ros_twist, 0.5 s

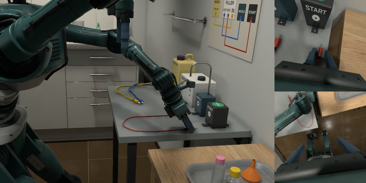R 336 -107 328, 0 0 -100, 0 -100 0, 110. L 595 -60 16, 54 1 -84, 1 -100 0, 31. Base. Camera 229 -967 452, 17 94 -31, 98 -17 4

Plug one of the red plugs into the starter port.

right_twist: {linear: {x: 0.000, y: 0.000, z: 0.000}, angular: {x: 0.00, y: 0.00, z: 0.00}}
right_gripper: {position: 0.110}
left_twist: {linear: {x: 0.000, y: 0.000, z: 0.000}, angular: {x: 0.00, y: 0.00, z: 0.00}}
left_gripper: {position: 0.000}
cmd_vel: {linear: {x: 0.000, y: 0.000}, angular: {z: 0.000}}
